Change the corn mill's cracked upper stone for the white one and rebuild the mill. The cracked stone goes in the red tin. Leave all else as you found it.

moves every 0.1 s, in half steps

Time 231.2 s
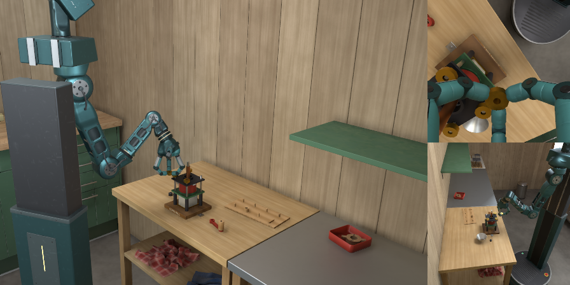C519 R460678677501600501409500541021t500479635i516509635m485509635e399661651

R575426508499502502500
R582438519499504502500
R586458530498506499500
R586480537
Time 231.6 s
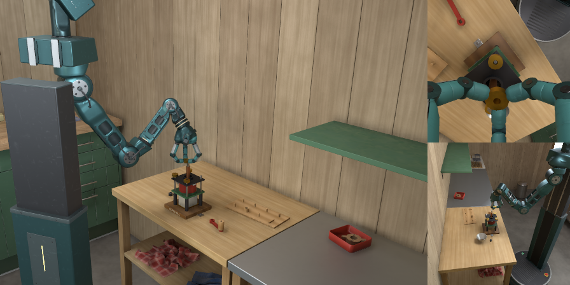C519 R477667681500600500410500543021t500479635i516509635m485509635e417652660

R576504539501504498500t500507496i493494495m507494495
R563524537501504498500i493494495m507494496
R546544529501504498500i493494495m507494496
R531554522501504498500i493494495m507494495
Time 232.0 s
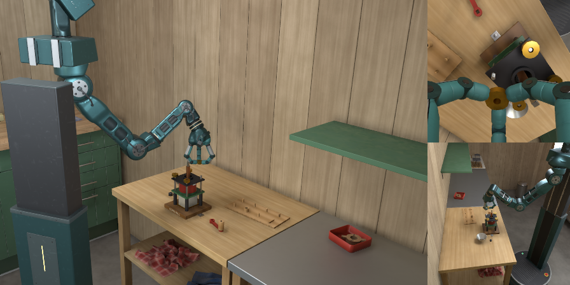C519 R489673688499600500411500546021t500479635i516509635m485509636e424646665

R516554512i493494495m508494495
R506542505501502498500i493494495m508494495
R500524500i493494495m507494495
Ri493494495m507494495
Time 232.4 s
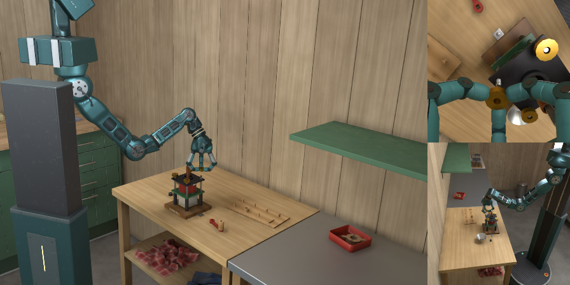C519 R491680689500600500412500547021t500479635i516509635m485509636e424647664

Ri493494495m507494495
Ri493494495m507494495
R499502502i493494496m507494495
R499510502i493494496m507494495
R499518502i493494495m507494495
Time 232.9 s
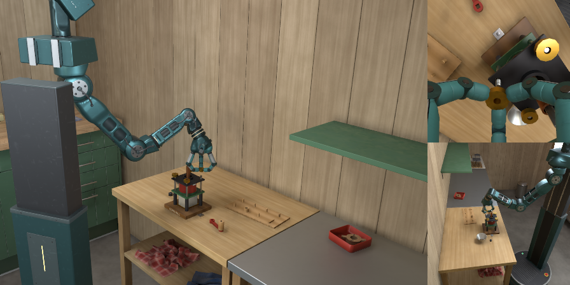C519 R491681689500600500412500547021t500479635i516509635m485509636e423647664

R499518502500500497500i493493495m507494495
R499514502i493493495m507493495
R499512502i493493495m507493495
R498510499i493493495m507493495
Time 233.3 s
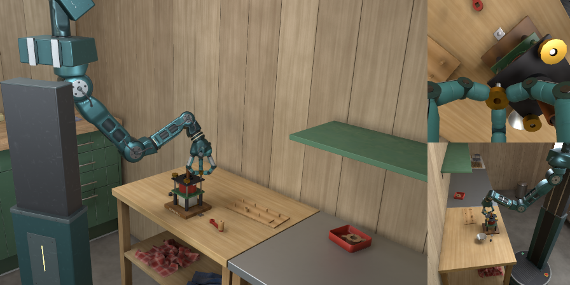C519 R491684689501600500412501547021t500479635i516509635m485509636e422648664

R498508499i493493495m507493495
R500508500i493493495m507493495
R500514500i493493495m507493495
R500518500i493493495m507493495
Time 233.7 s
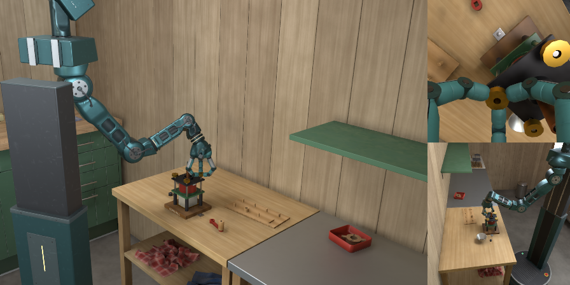C519 R491687689501600500412501547021t500479635i516509635m485509636e421649663

Ri493493495m507493495
Ri493493495m507493495
R500500500i493493495m507493495
Ri493493495m507493495
Rt500505497i495495496m505495496
Rt500502499i498498499m502498499
Rt500499500i501500500m499500500
Rt500499500
Rt500498500i501501500m499501500
Rt500498500i502501500m498501500
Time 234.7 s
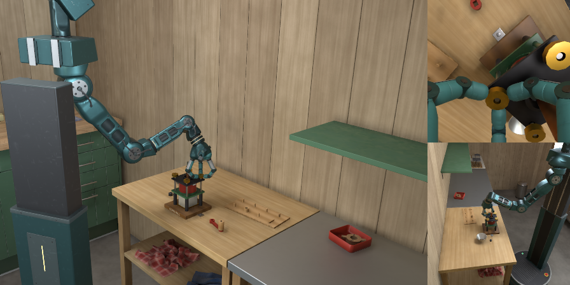C519 R491688689501600500412501547025t500477635i518510636m483510636e421649663

Rt500494500i506503500m493504500
Rt500491501i509505500m490506500
Rt500494500
Rt500497500
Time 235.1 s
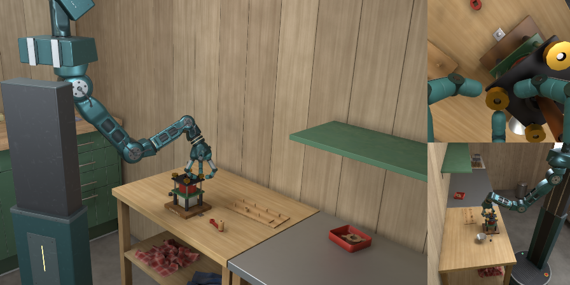C519 R491688689501600500412501547044t500469636i526515636m474515636e421649663

hold
R500490500t500500501
R500480500
R500470500
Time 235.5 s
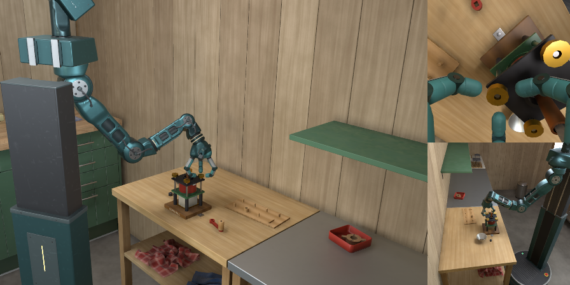C519 R491685689501600500412501547046t500469637i527515636m473516636e421648663

R500470500
R500480500
hold
hold
hold
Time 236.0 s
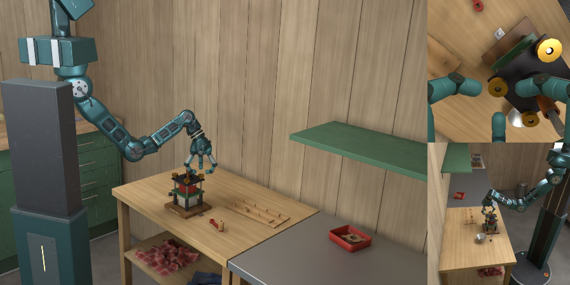C519 R491682689501600500412501547046t500469637i527515636m473516636e422648664

R494496498500494503500t500496504i505503506m495503506
R488492496502488507500t500492510i509505513m491505513
R487492494501484508500t500485515i512507515m488507515
R487494494501484508500t500482511i515508510m486508510
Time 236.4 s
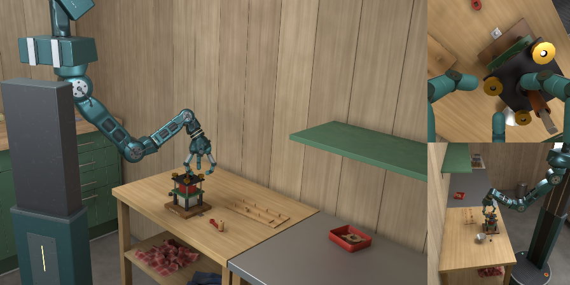C519 R489681689498600501408497540065t500460647i536521648m464521648e422648663

R488494496501484508500t500481506i515509505m485509505
R490494497503484510500t500482501i516509501m484509501
R491494495503482510500t500483500i515509500m485509500
R491496495504482508500
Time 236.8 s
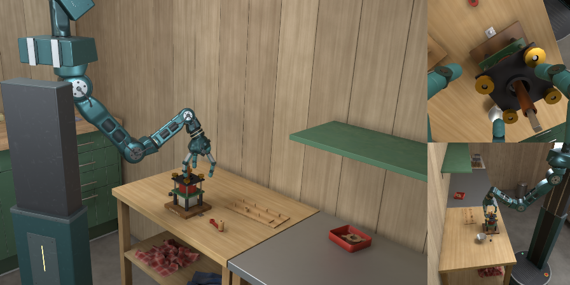C519 R486679688491600501405491529109t500437653i554531653m446531653e423648662

R490496497502482507500
R490496497501484508500
R490494497501484508500
R490494497503484510500
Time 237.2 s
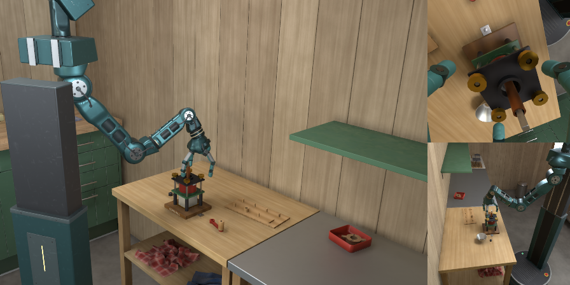C519 R484679687485599501402485516121t500431653i560534652m441534653e424648661

R488496496503482510500
R488496496501482508500
R488496496502484507500
R488500496502488507500
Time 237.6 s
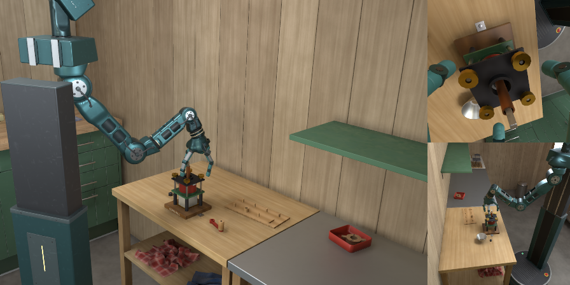C519 R481678686479598500402479504121t500431653i560534652m441534653e424648660

R490512497501492506500
R496522499
R498516499
R500506500
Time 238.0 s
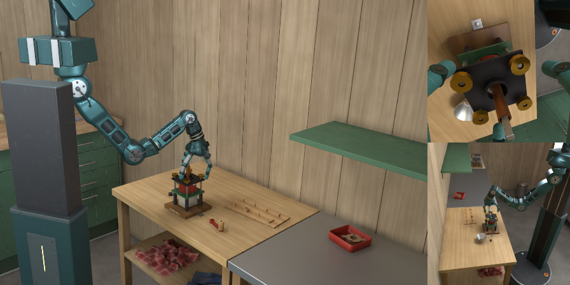C519 R480681685476597500403476500121t500431653i560534652m441534653e423649659

hold
hold
R474498495
R451500492
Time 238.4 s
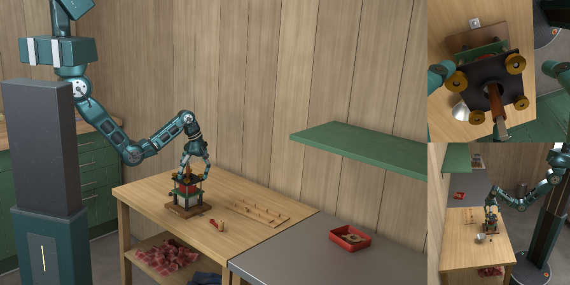C519 R478681685477597500403477500121t500431653i560534652m441534653e422650658

R446502504
R454500523t500504501
R477500543t500505501
R501500557t500506501
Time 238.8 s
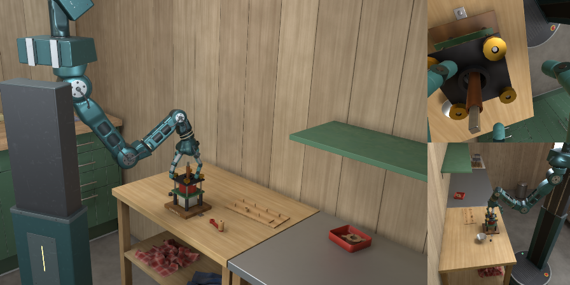C519 R470680688477597500403477502119t500434653i560534652m441534653e417653659

R531502545
R548504520
R546502483t500495499
R532500456t500492499
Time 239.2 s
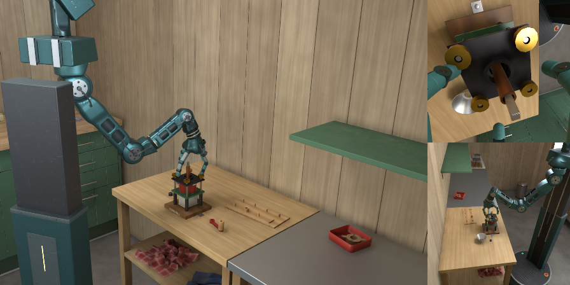C519 R477681693477597501403477498118t500436653i560534652m441534653e421649662

R505500445t500491499
R478502444t500496499
R455500472t500503500
R451500504t500507501
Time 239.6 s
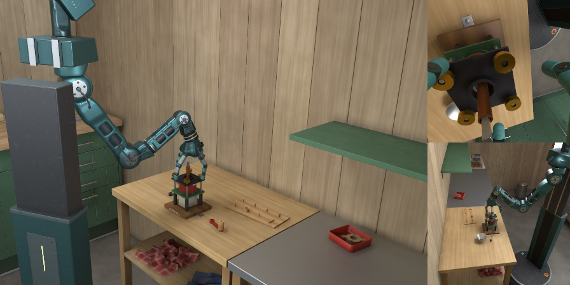C519 R474681684477597500403477500126t500423651i560534652m441534653e419652657

R466502537t500508502
R491502554t500508502
R518502555t500505501
R541504532
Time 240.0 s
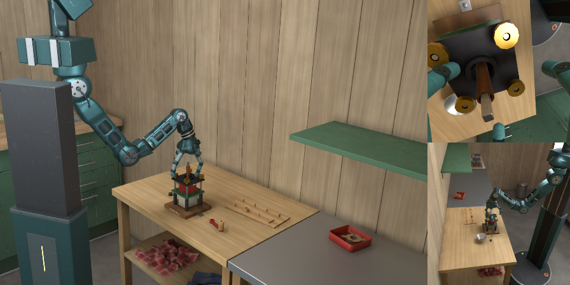C519 R472681692477597500403477501117t500437653i560534652m441534653e418651661

R548502500t500496500
R542500469t500493499
R517500450t500491499
R492500440t500492499
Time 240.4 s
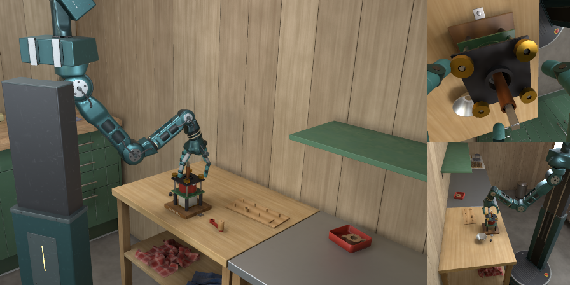C519 R478681689477597500403477498125t500425651i560534652m441534653e422649660

R465500457t500501500
R451500487t500506501
R457500522t500508502
R476500547t500509502
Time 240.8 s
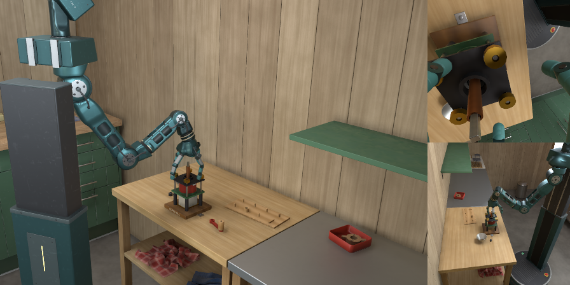C519 R471681685477597500403477501124t500426652i560534652m441534653e417653657

R505500555t500507501
R532502543
R547502511
R546500480t500495500
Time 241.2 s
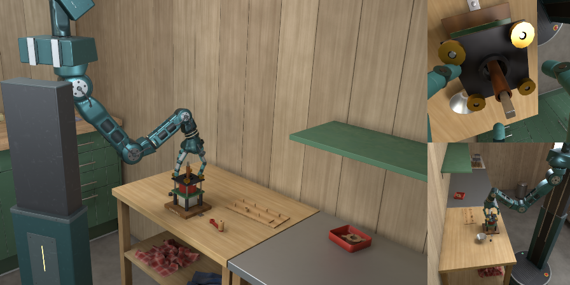C519 R475681693476597500403476499117t500438653i560534652m441534653e420650662

R527500455t500493500
R502500443t500492499
R474502449
R454500474
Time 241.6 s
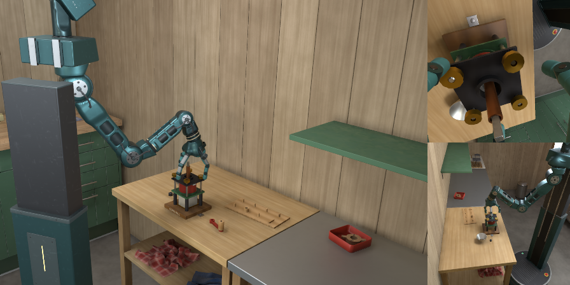C519 R477681686477597500403477499126t500424651i560534652m441534653e420651658

R453500509t500507501
R463500537t500509501
R492500552t500508501
R518502558t500506501
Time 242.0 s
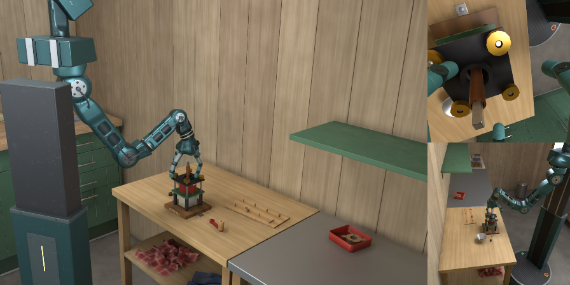C519 R470681690477597500403477502118t500436653i560534652m441534653e417652659

R541502529t500500501
R548502497t500496500
R536500464t500495500
R518498448t500492499
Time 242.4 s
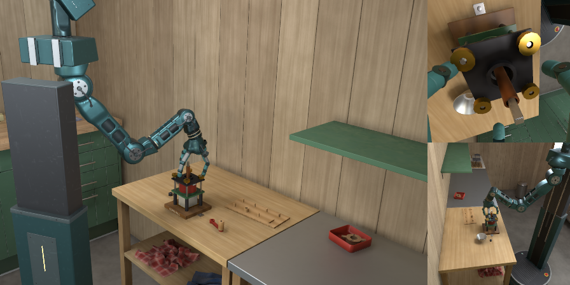C519 R478681691477597500403477498122t500430653i560534652m441534653e422649661

R504500452t500495499
R497500475
Rt500503500
hold
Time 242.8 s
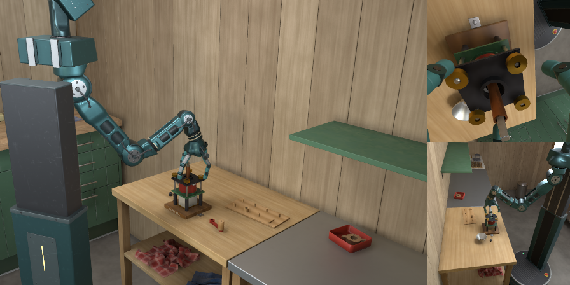C519 R478681686477597500403477500122t500429652i560534652m441534653e422650658

Rt500502500
hold
R490500497t500502501
R470500489
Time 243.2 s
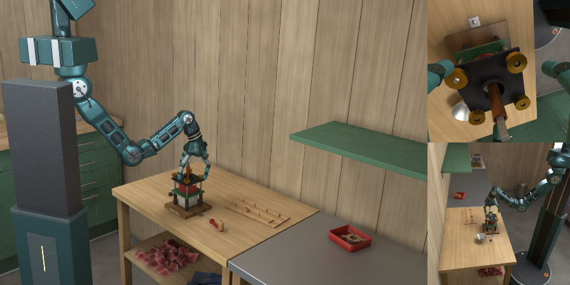C519 R477681685477597500403477500123t500428652i560534652m441534653e422650658

R456500491
R453500509t500506501
R459500523t500507501
R469500529t500507501
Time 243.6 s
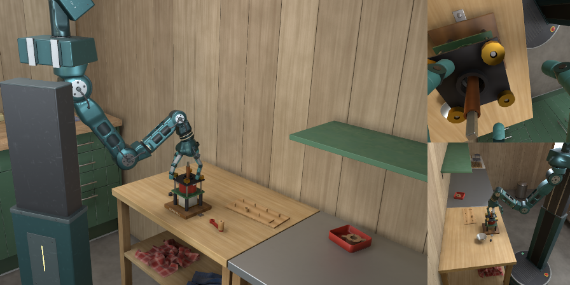C519 R469681686477597500403477501121t500431653i560534652m441534653e416653658

R482500532
R496500530t500499500
R508500529
R516500525
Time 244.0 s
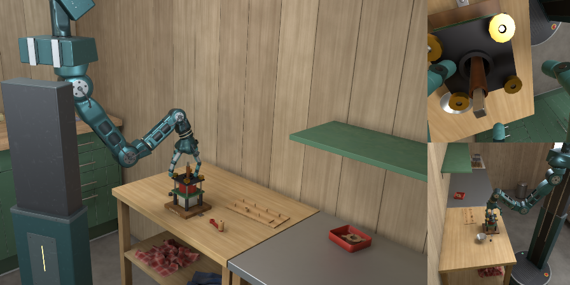C519 R469681693476597500403476500121t500431653i560534652m441534653e416652660

R516500518
hold
hold
hold
hold
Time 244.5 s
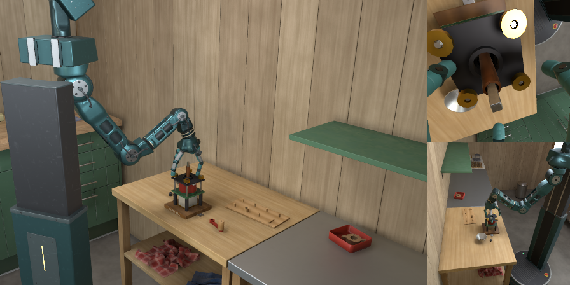C519 R470681695476597500403476500121t500431653i560534652m441534653e418651662

R501494496
R499490494
R499482492
R496480486500498497500
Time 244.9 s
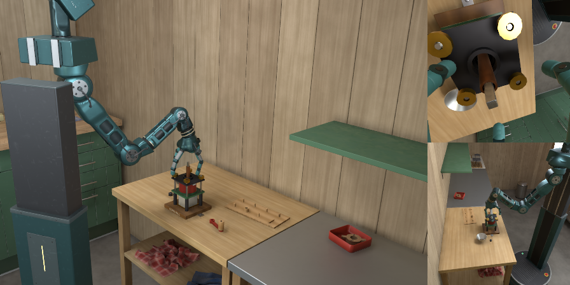C519 R470680694476597500403476500121t500431653i560534652m441534653e418651662

R489484469500494490500
R482496448501492486500
R479508430502488478500
R481518421501486476500
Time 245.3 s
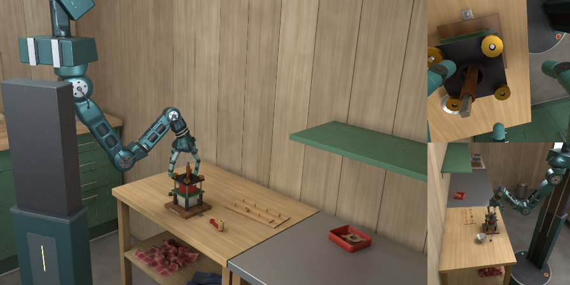C519 R468678684487599500401487494121t500431653i560534652m441534653e411656655

R484522429502486478500
R490522444501490483500
R494524465500494490500
R495524481
